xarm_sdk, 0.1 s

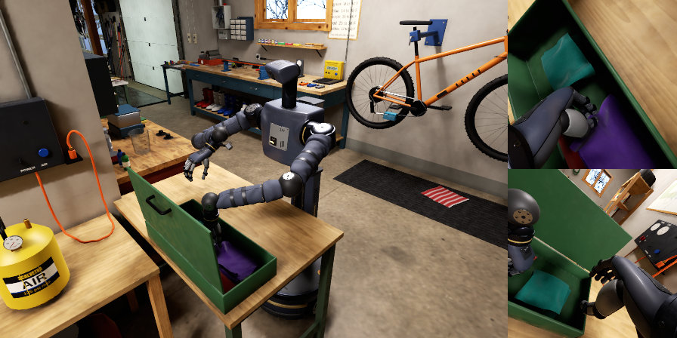R 533 -106 262, 26 0 -97, 96 -3 26, 51, tips 15 14 124, 21 80 125, 4 80 125, -12 80 122, -27 83 109. L 594 117 51, -4 50 -87, -7 86 50, 0, tips 16 -45 122, 22 -57 126, 4 -56 124, -12 -51 122, -28 -53 109. Base. Camera 1134 964 926, -59 -67 -46, -74 67 -2
right.set_servo_cartesian([532.9, -105.9, 262.3, 164.8, -0.3, 88.4])
right.set_gripper_position(455)
right.move_thumb(14.5, 13.9, 124.2)
right.move_index(21.1, 80.1, 125.3)
right.move_middle(4.0, 80.4, 125.2)
right.move_ring(-12.3, 80.4, 121.7)
right.move_little(-27.5, 82.5, 109.2)
left.set_servo_cartesian([594.1, 117.5, 51.3, 150.0, -0.1, -175.6])
left.set_gripper_position(0)
left.move_thumb(15.5, -44.9, 122.0)
left.move_index(22.2, -56.9, 125.7)
left.move_middle(4.3, -55.9, 124.2)
left.move_ring(-12.3, -50.9, 121.8)
left.move_little(-27.8, -53.5, 109.5)
base.move(0.0, 0.0, 0.0)

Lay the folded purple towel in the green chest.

right.set_servo_cartesian([532.8, -105.6, 262.4, 164.8, -0.3, 88.4])
right.set_gripper_position(458)
right.move_thumb(14.7, 13.9, 124.2)
right.move_middle(4.1, 80.3, 125.2)
right.move_ring(-12.3, 80.6, 121.7)
right.move_little(-27.5, 82.1, 109.1)
left.set_servo_cartesian([594.7, 112.6, 43.3, 149.3, 0.0, -175.6])
left.move_thumb(18.5, -65.3, 111.9)
left.move_index(19.7, -41.1, 119.5)
left.move_middle(4.6, -50.0, 121.5)
left.move_ring(-12.4, -50.8, 121.8)
left.move_little(-27.8, -54.2, 109.5)
